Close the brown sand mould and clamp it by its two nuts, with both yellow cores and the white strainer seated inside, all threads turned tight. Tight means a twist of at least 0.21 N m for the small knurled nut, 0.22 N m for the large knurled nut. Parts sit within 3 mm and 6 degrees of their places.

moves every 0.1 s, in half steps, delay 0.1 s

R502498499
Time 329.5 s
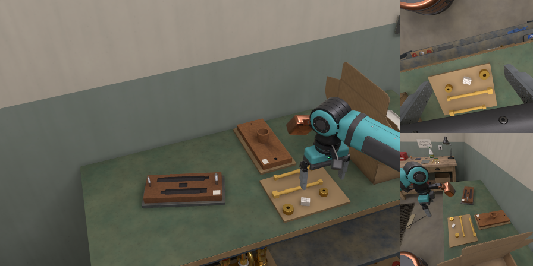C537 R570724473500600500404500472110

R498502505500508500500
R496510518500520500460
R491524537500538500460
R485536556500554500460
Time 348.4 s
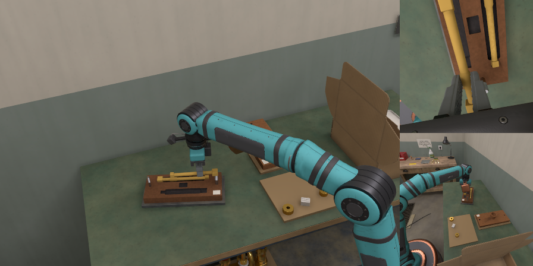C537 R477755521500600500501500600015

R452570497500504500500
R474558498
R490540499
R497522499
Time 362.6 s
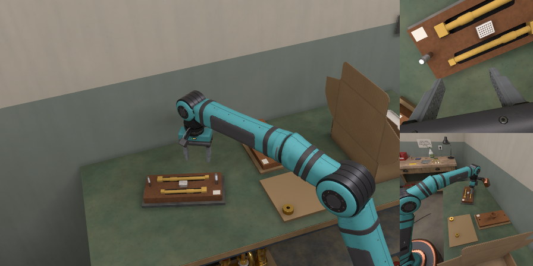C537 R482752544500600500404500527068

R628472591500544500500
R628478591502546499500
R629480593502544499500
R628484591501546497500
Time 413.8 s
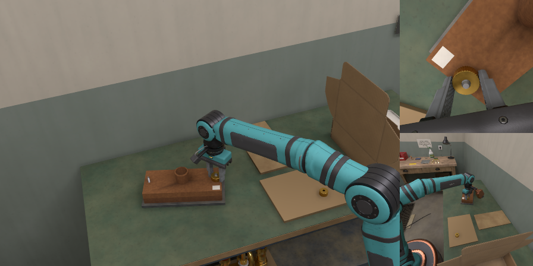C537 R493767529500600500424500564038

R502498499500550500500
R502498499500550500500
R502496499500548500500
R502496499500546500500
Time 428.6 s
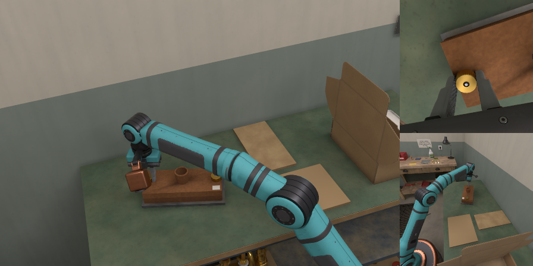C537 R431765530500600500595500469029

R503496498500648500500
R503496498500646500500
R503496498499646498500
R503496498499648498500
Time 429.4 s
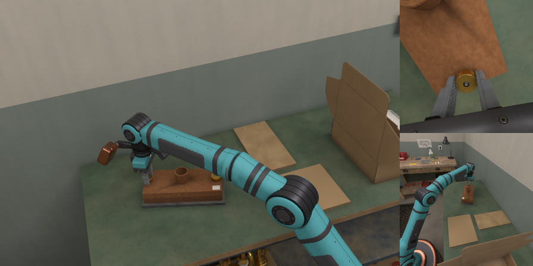C537 R431765530500600500469500405029

R503496498499648498500
R503496498499646498500
R503496498500646500500
R503496498501646497500
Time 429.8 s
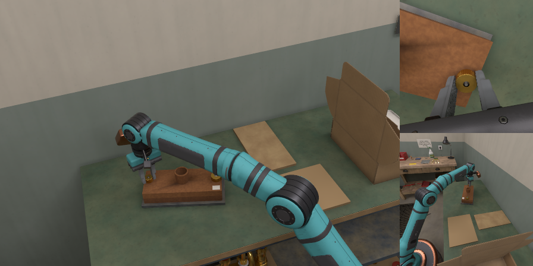C537 R431765530500600500405499469029

R503496498501648497500
R503496498499648498500
R503496498499648498500
R503496498499648498500
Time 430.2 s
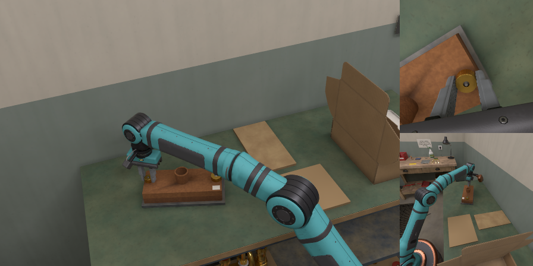C537 R432766530500600500409500541029

R503496498499646498500
R503496498499646498500
R503496498499646498500
R503496498499638498500
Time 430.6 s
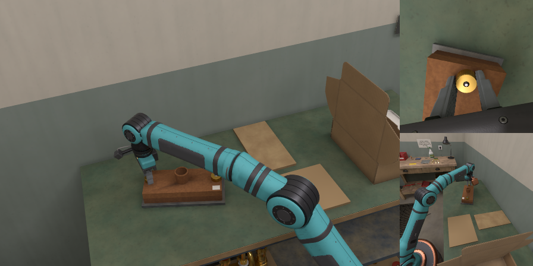C537 R432766530500600500479500598029

R503496498499600498500
hold
hold
R503496498498504501500
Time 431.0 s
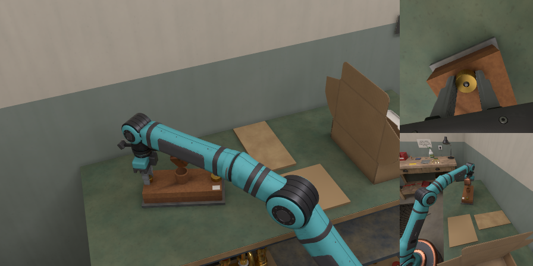C537 R432766530500600500522500597029

hold
hold
hold
R502496499500482500510
R502496499500462500509
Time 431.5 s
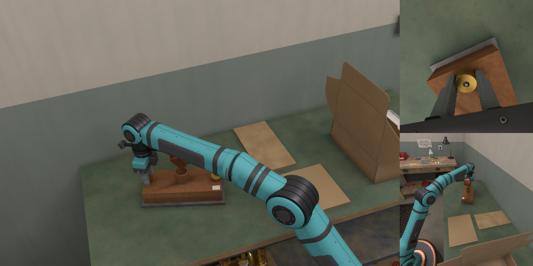C537 R432766530500600500523500597029

R502496499498422501500
R502498499498390501500
R503498498498366501500
R503496498500356500500
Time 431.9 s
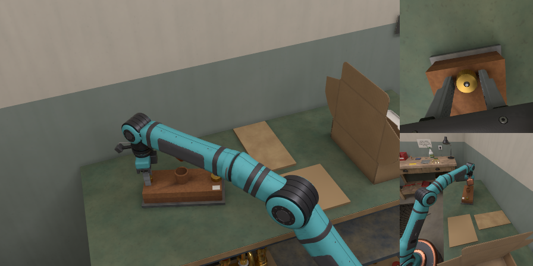C537 R432766530500600499489501599038

R503496498501354502500
R503496501501354502500
R503496501501354502500
R503496501501354502500
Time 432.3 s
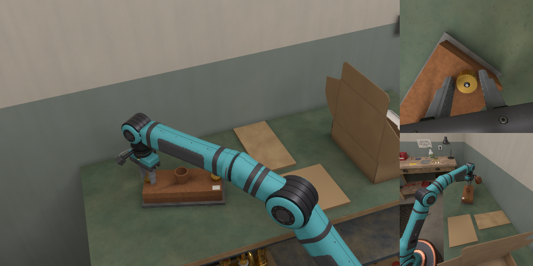C537 R432766530500600499414501550038

R502496499501354502500
R503496498499354503500
R503496498499354503500
R503496498498354501500
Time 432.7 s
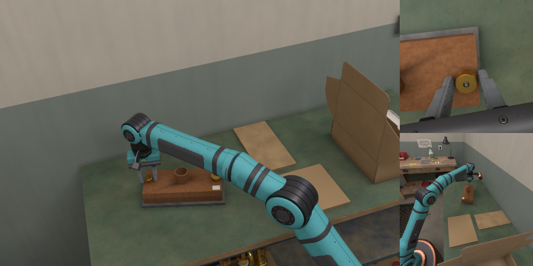C537 R431766530500600500402500480038

R502496499501354502500
R502498499501354502500
R503496501499354503500
R504496500498354501500
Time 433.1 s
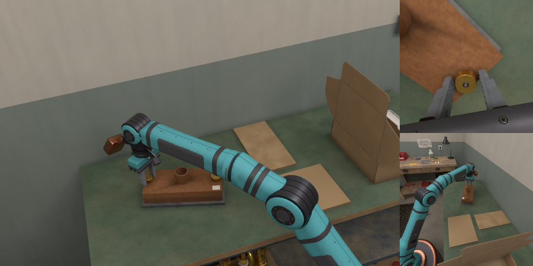C537 R431766530500600500449500414038

R503496501498354501500
R502498499500354500500
R502496499500354500500
R503496498500354500500
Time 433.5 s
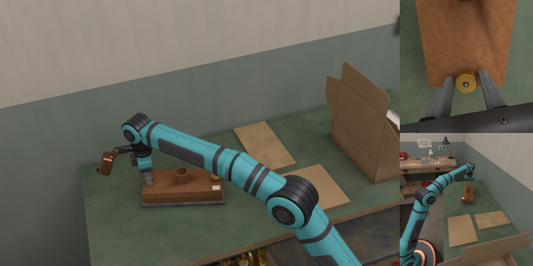C537 R432765530500600500530500405038

R504496500498354501500
R503498501498354501500
R503498501498354501500
R502498499500354500500
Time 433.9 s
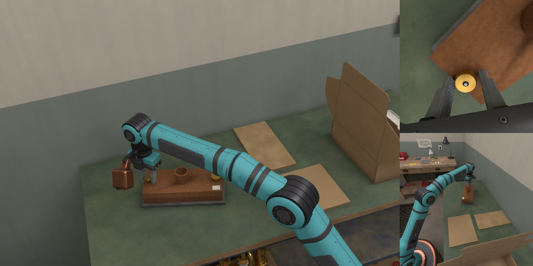C537 R432765530500600500591500458038

R502496499500354500500
R503496498500364500500
R502498499500416500500
R502498499500482500480
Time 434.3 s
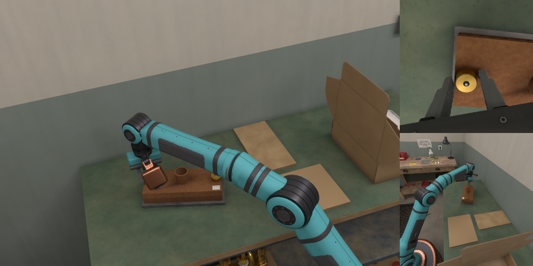C537 R432765530500600500592501539038

R502498499502558499500
R503496498502608499500
R503496498500636500500
R503496498500644500500
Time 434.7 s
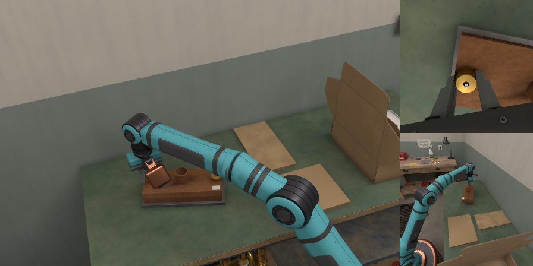C537 R432766530500600500598500520029

R503496498500646500500
R503496498500646500500
R503496498500646500500
R503496498500646500500
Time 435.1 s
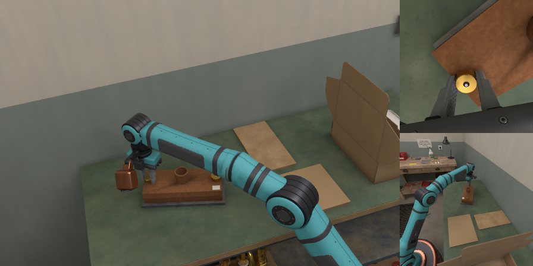C537 R431766530500600500581500441029

R503496498500646500500
R503496498500646500500
R503496498500646500500
R503496498500646500500
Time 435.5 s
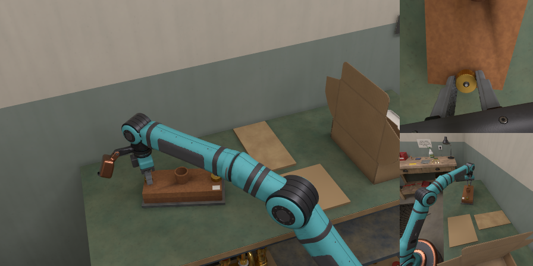C537 R431766530500600500510500401029

R503496498500646500500
R503496498500646500500
R503496498500646500500
R503496498500646500500
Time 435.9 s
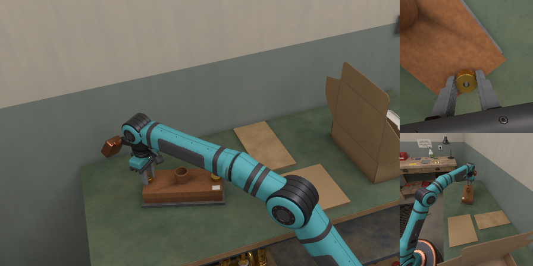C537 R431766530500600500433500426029

R503496498500646500500
R503496498500646500500
R503496498499648498500
R503496498499648498500
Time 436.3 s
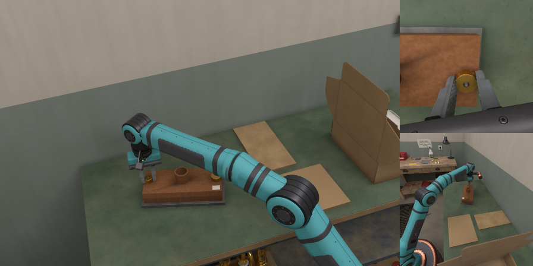C537 R432766530500600500400500500029

R503496498499646498500
R503496498500646500500
R503494498499646498500
R503494498499646498500
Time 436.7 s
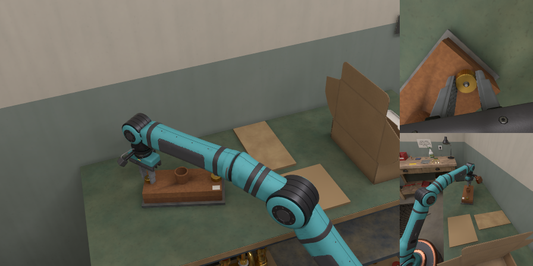C537 R432766530500600500433500574029

R503494498499646498500
R503494498499638498500
R503494498500600500500
hold
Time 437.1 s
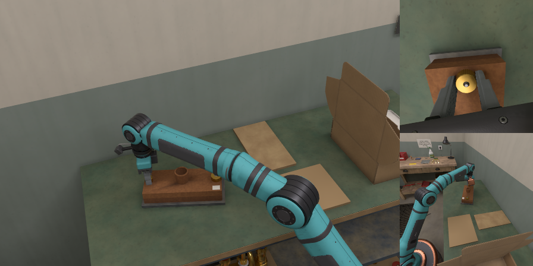C537 R432766530500600500499500600029

R503494498500518500500
hold
hold
hold
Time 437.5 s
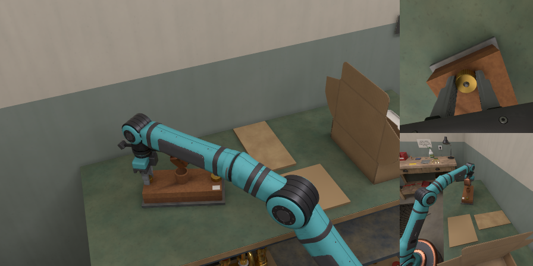C537 R432766530500600500523500597029

R503494498500484500510
R503496498500462500509
R502498499498422501500
R503500501498390501500
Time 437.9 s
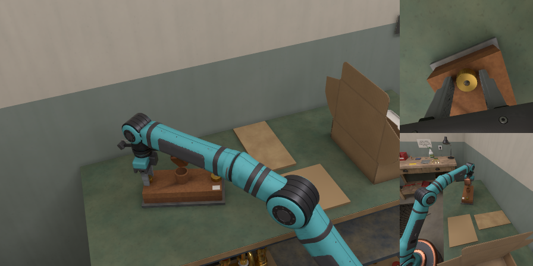C537 R432765530500600500512500599038

R503498501500366500500
R503496501500356500500
R502496499501354502500
R502498499501354502500
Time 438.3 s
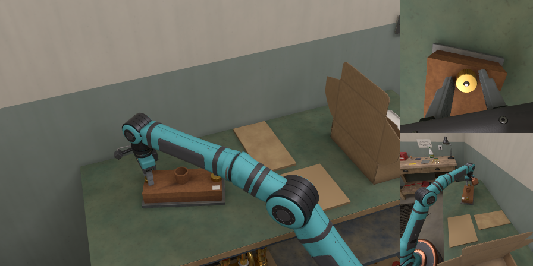C537 R432766530500600499451501587038

R503496498501354502500
R503494498501354502500
R502496499501354502500
R503498501499354503500
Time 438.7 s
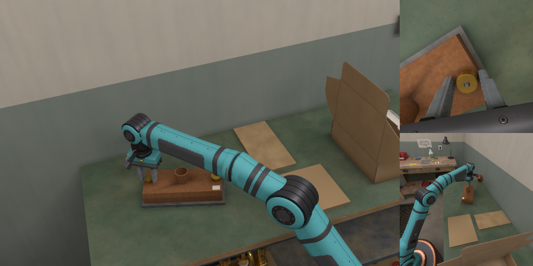C537 R432766530500600500402500521038

R503498501499354503500
R504496500498354501500
R503496498500354500500
R502496499501354502500
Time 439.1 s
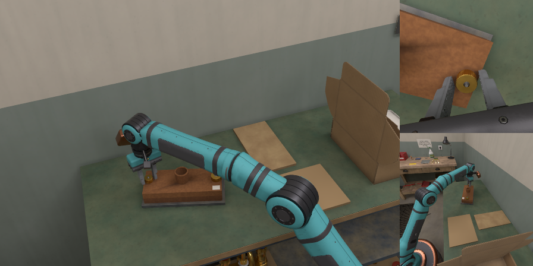C537 R432766530500600499425500434038

R502496499499354503500
R503496501499354503500
R504498500498354501500
R503498498500354500500
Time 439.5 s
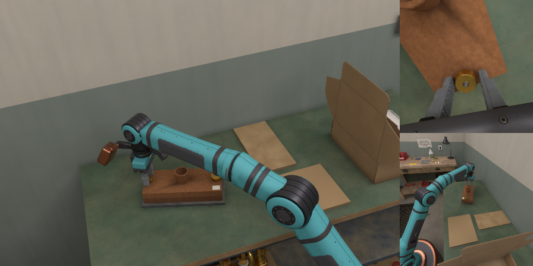C537 R432766530500600500488500401038

R503496498500354500500
R502496499500354500500
R503496501498354501500
R503498501498354501500
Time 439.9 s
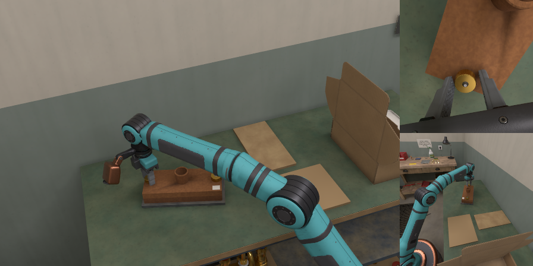C537 R432766530500600500573500432038

R503498501498354501500
R502496499500354500500
R502496499500354500500
R502496499500364500500
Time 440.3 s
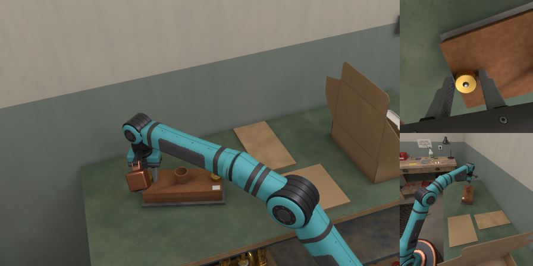C537 R432766530499600500600501509038

R503498498500416500500
R503498498500482500481
R503498498502558499500
R502496499501606497500
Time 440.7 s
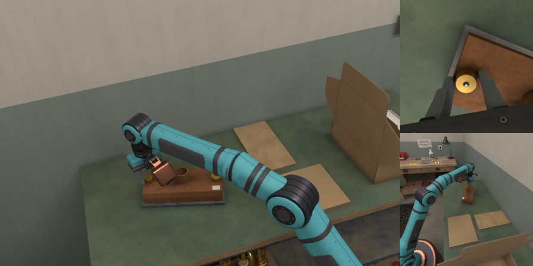C537 R432766530500600499587501550029

R502496499499636498500
R503496501500644500500
R503496501500646500500
R504496500502646499500
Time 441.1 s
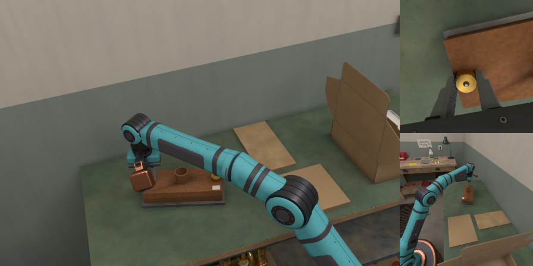C537 R431766530500600499598500479029

R504496500500646500500
R504496500502646499500
R504496500500646500500
R504496500502646499500
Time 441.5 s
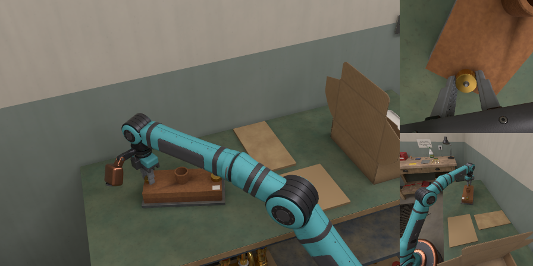C537 R431766530500600499559500419029

R503496498500648500500
R503496498501646497500
R505496497500646500500
R505496497499646498500
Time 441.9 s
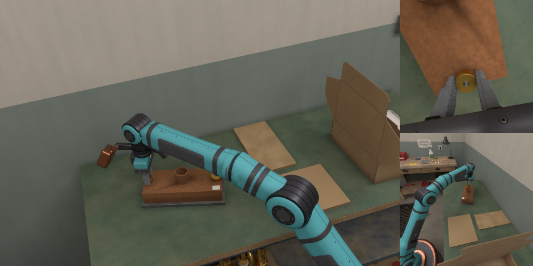C537 R431766530500600500469500405029

R505496497500646500500
R503496498501646497500
R503496498501646497500
R503496498499646498500
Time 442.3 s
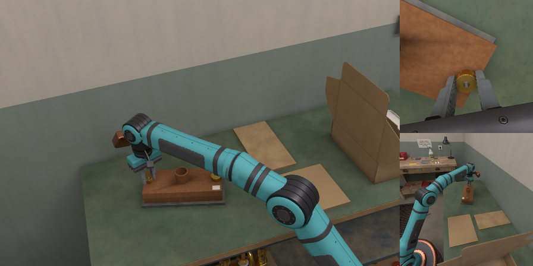C537 R432766530500600500409500459029

R503496498499646498500
R503496498499646498500
R503496498499646498500
R503496498499646498500
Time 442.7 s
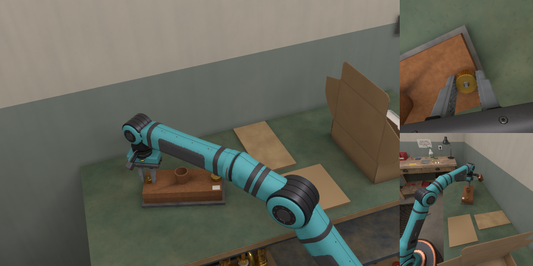C537 R431766530499600500409499540029

R503496498499646498500
R503494498499646498500
R503494498499648498500
R503494498499640498500
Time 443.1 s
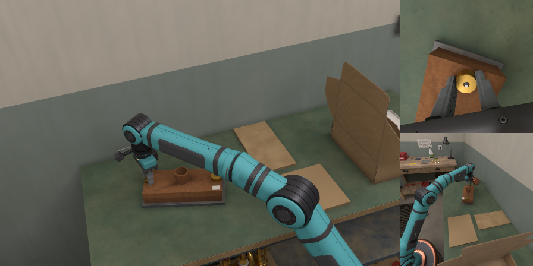C537 R431766530499600500469499595029

R503494498499600498500
R503494498497554499500
hold
hold
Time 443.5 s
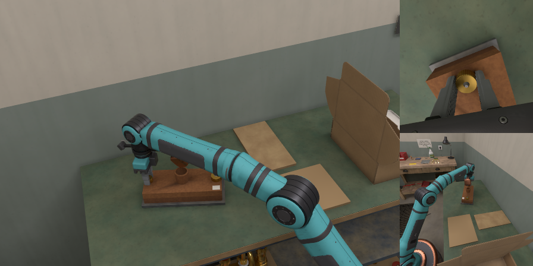C537 R431766530500600500522500598029

hold
R503496498499484498510
R503496498500462500500
R503498498500424500500
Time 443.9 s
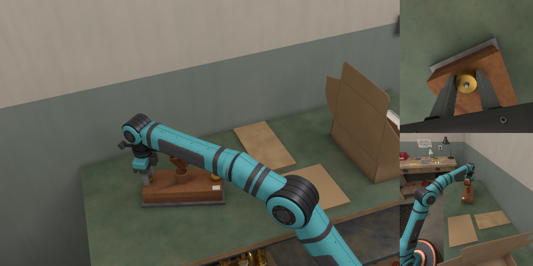C537 R432766530500600500519500598038

R503498501498390501500
R503496501498366501500
R502496499500356500500
R502498499500354500500
